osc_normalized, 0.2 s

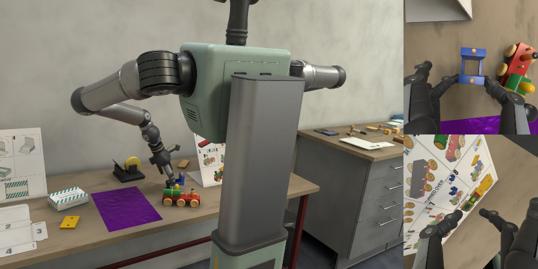R 423 -439 191, 36 -21 -91, -72 -68 -13, 31, tips 0 -25 145, 23 102 129, 0 24 147, -23 103 129. L 454 -1 76, -6 -42 -91, -99 15 0, 37, tips 0 29 144, 23 -78 145, 0 -26 146, -23 -85 142. Base. Camera -735 571 669, 82 -50 -28, -50 -86 7

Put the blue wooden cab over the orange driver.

[0.000, 0.000, 0.000, 0.000, 0.000, 0.000, 0.50, 0.000, 0.000, 0.000, 0.000, 0.000, 0.000, 0.000, 0.000, 0.000, 0.000, 0.000, 0.000, -0.174, -0.022, 0.220, 0.015, 0.000, -0.182, 0.64, 0.000, 0.000, 0.000, 0.000, 0.000, 0.000, 0.000, 0.000, 0.000, 0.000, 0.024, 0.011, 0.000, 0.000, 0.000]
